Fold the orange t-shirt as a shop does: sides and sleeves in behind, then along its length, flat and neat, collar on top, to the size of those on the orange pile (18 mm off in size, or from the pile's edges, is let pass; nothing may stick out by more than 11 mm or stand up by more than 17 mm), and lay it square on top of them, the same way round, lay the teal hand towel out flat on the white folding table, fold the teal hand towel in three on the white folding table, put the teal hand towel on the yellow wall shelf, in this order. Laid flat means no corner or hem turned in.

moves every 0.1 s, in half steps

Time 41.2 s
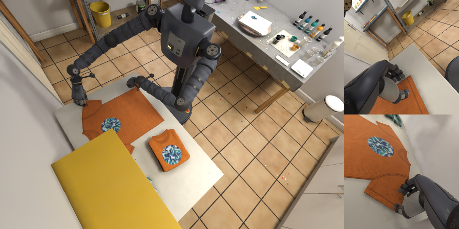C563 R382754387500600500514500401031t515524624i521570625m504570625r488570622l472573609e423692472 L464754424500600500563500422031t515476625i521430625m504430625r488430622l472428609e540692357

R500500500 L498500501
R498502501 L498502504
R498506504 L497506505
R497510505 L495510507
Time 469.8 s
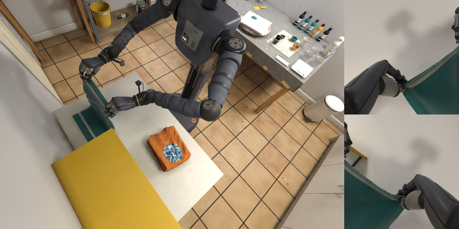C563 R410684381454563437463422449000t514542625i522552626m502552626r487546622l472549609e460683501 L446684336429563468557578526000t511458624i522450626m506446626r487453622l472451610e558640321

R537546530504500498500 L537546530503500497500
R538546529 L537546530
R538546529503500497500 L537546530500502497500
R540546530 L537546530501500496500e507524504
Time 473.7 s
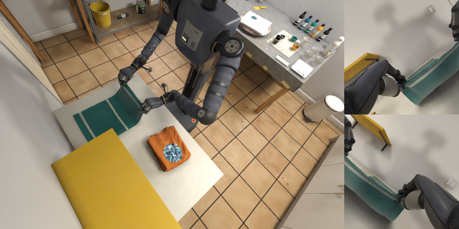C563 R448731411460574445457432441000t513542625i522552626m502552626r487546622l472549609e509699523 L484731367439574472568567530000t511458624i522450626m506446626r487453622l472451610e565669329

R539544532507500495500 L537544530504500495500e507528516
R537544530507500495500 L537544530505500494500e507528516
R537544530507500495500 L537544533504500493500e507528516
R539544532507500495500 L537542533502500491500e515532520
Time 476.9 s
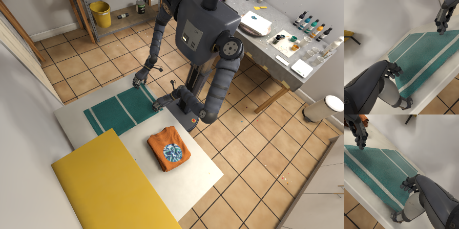C563 R473757431483596476444471423069t515503624i521587625m504587625r488587622l472589609e505689536 L508757387473596488587530539069t516497623i521413626m504413626r488413622l473412610e573682336

R500504503505498497500t499494499 L502504501502500494500t499506500
R502504501505498497500 L503502500502500494500t499504500
R502502501505500497500t499498500 L503502500502500494500t500502500
R502500501505500497500t499500500 L502500501502500494500t500499500
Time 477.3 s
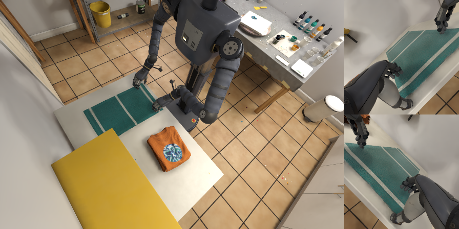C563 R473757432486597480443476422072t515500624i521587625m504587625r488587622l472589609e501688536 L509757387477597490588525540072t515500624i521413626m504413626r488413622l473412610e572681336

R502500501505500497500t500502500 L502500501502500494500t500497500
R502498501505500497500t500505501 L503498503502500494500t500495501e491492495
R502498504505500497500t500505501 L506498502502500494500t500495501
R503498505504500495500t500505501 L506498502502500494500t500496501
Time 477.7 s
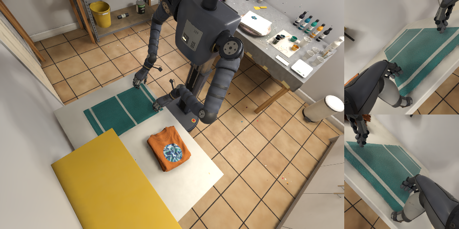C563 R473757432488598484443480421068t514504624i521587625m504587625r488587622l472589609e498687536 L510757388481598492589520540068t515496625i521413626m504413626r488413622l473412609e571680335

R505498504504500495500 L504500501502500494500t500497500
hold
L502500501
hold
hold
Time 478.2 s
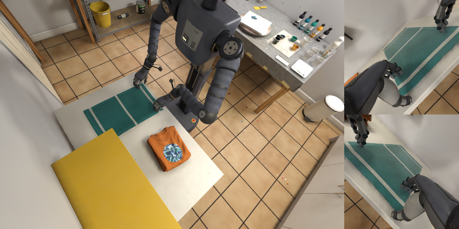C563 R474757433490598486442482420065t515507625i521587625m504587625r488587622l472589609e496687536 L510757388484598493590518540065t515493625i521413626m504413626r488413622l473412609e571679335

R503500505 L506498502
R508498509 L511496506
R513492516 L516494508
R515488520 L521490509
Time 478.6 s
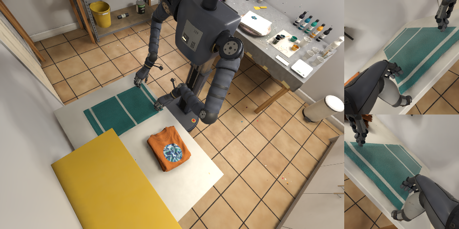C563 R476756436490598486442482420065t515507625i521587625m504587625r488587622l472589609e497686538 L513756389484598493590518540065t515493625i521413626m504413626r488413622l473412609e572680335

R509482515500498500500 L516482506501502498500
R499476507503496500500 L508476499501504498500
R496472502503494500500 L504472495501506498500e500478482
R496468502501494498500 L502468494500506497500
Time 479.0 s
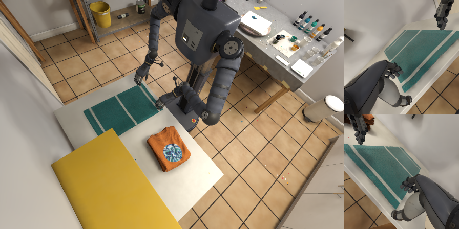C563 R476750437491599486445483418065t515507625i521587625m504587625r488587622l472589609e495682540 L515750389485599494591516537065t515493625i521413626m504413626r488413622l473412609e574677332

R496462502503494497500 L501462493500506497500
R494456501503494497500 L499456494501506498500
R494458501501494498500 L498456493501506498500
R494462501503496500500 L497462495501504498500e496472483
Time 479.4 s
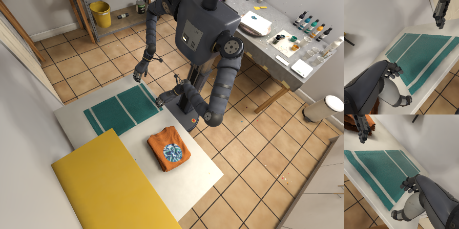C563 R475742438493599487448485416065t515507625i521587625m504587625r488587622l472589609e488676542 L515742388486599495593515534065t515493625i521413626m504413626r488413622l473412609e575672328

R494470498 L497472497501504498500
R497482497500498500500 L498482499
R500492500 L500492497
hold
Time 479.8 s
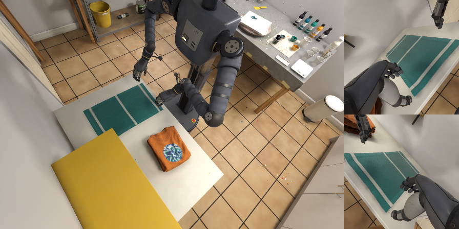C563 R474738437493599488449486415065t515507625i521587625m504587625r488587622l472589609e485674542 L515738387487599496594514532065t515493625i521413626m504413626r488413622l473412609e574668326

hold
hold
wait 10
R500504500t500502500i500495500m500496500r500496500l500496500 L500504500t500497500i500502500m500504500r500504500l500502500
R501510498501504498500t500510500i500488500m500488500r500489500l500488500 L498510499501498498500t500489500i500510500m500512500r500512500l500509500
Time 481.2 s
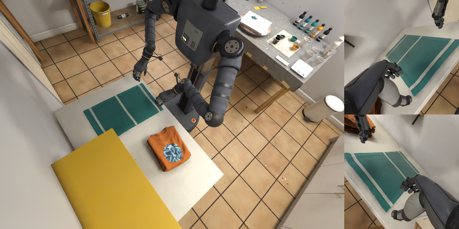C563 R474738437493599488449486415061t515508625i521584625m504584625r488585622l473586610e485674542 L515739387487599496594514532061t515491625i521415626m504416626r488416622l473415610e574668326

R501518498503508497500i500488500m500488500r500488500l500489500 L498518499500496497500t500489500i500510500m500512500r500512500
R501526498504510498500t500510500i500489500m500488500r500488500l500490500 L497526497501494496500t500489500i500511500m500512500r500511500l499506498
R503534500504510498500t500509500i500495500m500495500r500494500l500496500 L494534498501494496500t500496500m500506500r500505500l499507499
R504538498503512497500t500503500i500496500m500496500r500496500l500496500 L494538498501492496500t500497500i500506500m500504500r500504500l500504500e491516511
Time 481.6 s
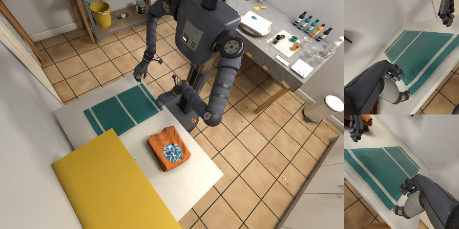C563 R475745437494599491442489419036t515521625i521571625m504572626r488571622l472574609e489679540 L514745387490599496593511536037t515480625i521427626m504429626r488428622l472425609e573671328

R501540496504512498500t500504500 L494538498503492497500t500497500l500504500e488514511
R498540496505510497500t501506498i500496499m500497499l500499500 L494538498504494495500t500493499i500505499m500503499r500501500
R497538495505508497500t500502500i501500500m500499500e508522481 L491538498502494494500t500498500i500501500m500500499
R494538492504506498500i500501500e504520480 L490538497501494496500m500499500
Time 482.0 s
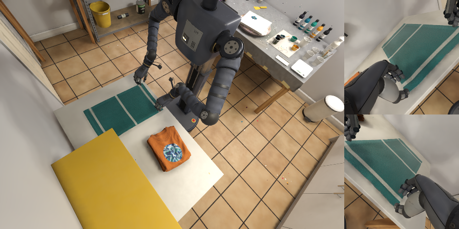C563 R475753436496600495436493423030t515524624i521569625m504569625r488570622l472572609e493685536 L512753386494600497591507541030t515475624i521431626m504431625r488430622l472428609e571674331

R495534493501504498500m500501500 L494536498
R500530497501502498500 L498530499501498498500
R501520498 L500520500
R500512500 L500512500
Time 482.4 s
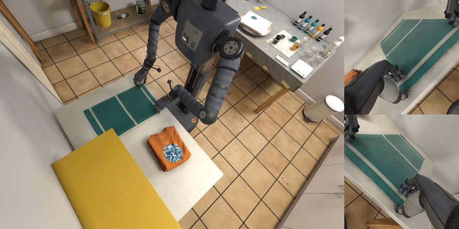C563 R474759435496600496435495424032t515523625i521570625m504570625r488570622l472572609e494688534 L512759386495600498590506543031t515476625i521430626m504430625r488430622l472428609e571677333

L500506500
hold
Rt500500499
hold
Rt500506499i500497500m500497500r500495500l500496500 Lt500495500i500506500m500504500r500504500l500504500
R497502497t500504500i500496500m500496500r500494500l500495500 L498502499t500494500m500505500r500505500l500505500
R495502496t500504500m500496500r500494500l500495500 L497502497t500494500i500507500m500505500r500505500l500505500
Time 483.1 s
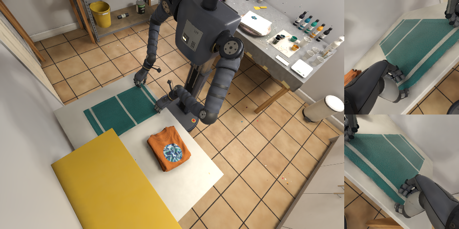C563 R474759435496600496435494424026t515527624i521568625m504568625r488566622l472569609e494688533 L511759386495600498590506543024t515473625i521434626m504433625r488433622l472431609e571677333

R495502496t500503500i500496500m500496500r500494500l500494500 L497502497t500495500i500507499m500505500r500505500l500505500
R497502497t500503500i500496500m500496500r500494500l500494500 L497502497t500495500i500508499m500505500r500505500l500505500
R497500497t500503500i500496500m500496500r500494499l500494500 L497502497t500495500i500507500m500505500r500505500l500505500
R497502497t500503500i500496500m500496500r500494499l500494500 L495502496t500495500i500506500m500505500r500505500l500505500
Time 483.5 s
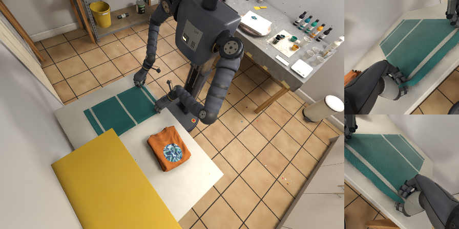C563 R473759434496600496435494424018t515530624i521563625m504562625r488559622l472562610e494689533 L510759385495600498590506543012t515467625i521441626m504439625r488439622l472437609e570677333

R497502495t500504500i500496500m500496500r500495500l500494500 L497502497t500495500i500507500m500505500r500505500l500505500
R497502495t500504500i500496500m500496500r500496500l501494500 L497504497t500495500i500507499m500505500r500505500l500505500
R497502495t500504500i500496500m500496500r500495500l501494500 L496504499t500494499i500508498m500505500r500505500l500505500
Rt500504500i500496500r500495500l500494500 L496504499m500505500r500505500l501505500
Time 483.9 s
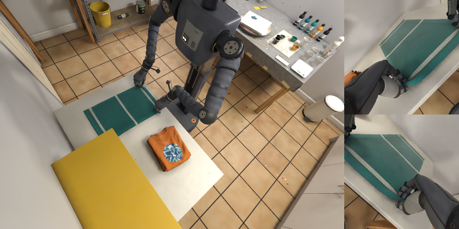C563 R472760433496600496435494424008t515534624i521558625m504557625r488553622l472554610e493689532 L509759385495600498590506543004t515465626i521447626m504444626r488445622l472444609e570677333

R498502499t500504500i500496500m500496501r500495500l500495499 L497504497t500497499i500503499m500506500r500505500l501505500
Rt500505500i500496500r500496500 Lm500506500r500505500l500505500
R500502500t500505500i500495500m500496500 Lt499495499m500502499r500505500l500504500
Rt500507500i500494500m500495500 Lt501480493i499510496m501504497
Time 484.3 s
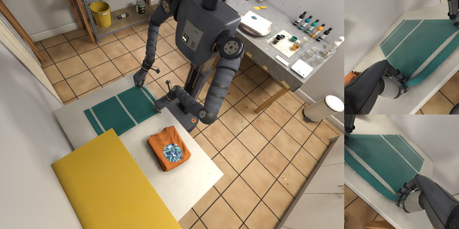C563 R472759433496600496435494424004t515536625i521555626m504554626r488547622l472549609e493689532 L509759385495600498590506543004t515466626i522447626m504448627r488451622l472449609e570677333

Rt500504499i500493499m500495500 Lt503466485i498517492m501508495
Ri500493498m500494499 Lt505457477i497523489m501511494
Rt501515496i499493498m500496498
Rt503530489i498486494m501494496
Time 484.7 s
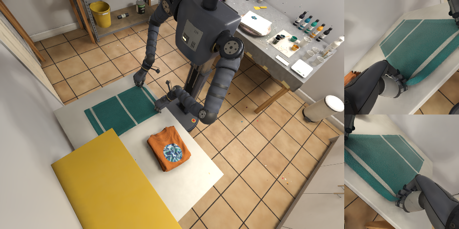C563 R472759433496600496435494424002t515534626i521552626m504551626r488547622l472549609e493689532 L509759385495600498590506543000t516463625i521448626m504448625r488454622l472451609e570677333

Rt505543479i497479490m501490494
Rt506545475i498476488m501488493
Rt506544476 Lt505458477i497524488m501512494
R498500499 L498500499
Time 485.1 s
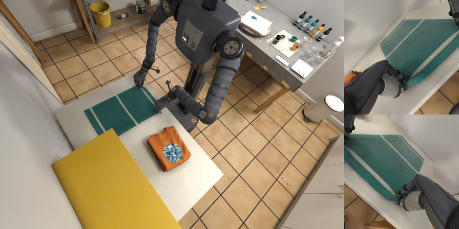C563 R472759433496600496435494424000t515537626i521553626m503552626r488547622l472549609e493689532 L509759385495600498590506543000t516463625i521448626m504449625r488454622l472451609e570677333

R497496497 L497496497
R493488496 L494488495e492488494
R491480495 L491480492t504458477i497525488
R489476491 L488474493
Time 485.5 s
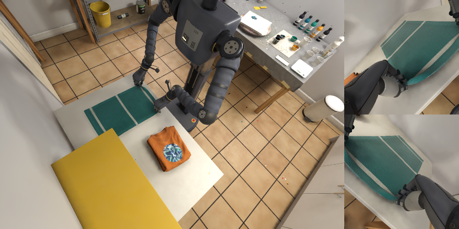C563 R471756432497600496435495424000t515538626i521553626m503552626r488547622l472549609e492689531 L507756384495600498590506543000t516462625i521447626m503451624r488454622l472451609e569675332

R486474489 L488472490
R483472486501500498500 L485472487501500498500
R483474486 L483476486
R483478486501500498500 L483480486500500497500
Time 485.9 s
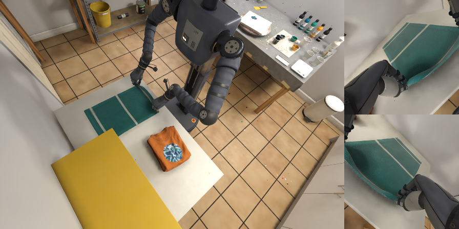C563 R467751429497600496435496424000t515538626i521553626m503552626r488547622l472549609e488688530 L504750381496600498590505543000t516462625i521447626m503451624r488454622l472451609e568671329

R483484489 L483484489
R488488493 L488488493501500498500
R494494495 L494492495e492488494
L497496497
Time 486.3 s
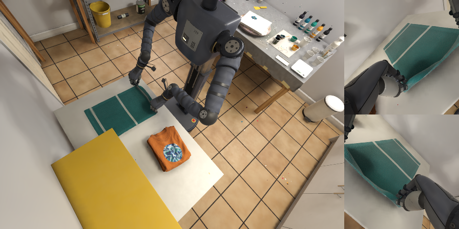C563 R465748428498600497435496424000t515538626i521553626m503552626r488547622l472549609e485688528 L502748379497600499590504543000t516462625i521447626m503451624r488454622l472451609e567669328

R498498499
hold
R500500500
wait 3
R497496497 L497496497
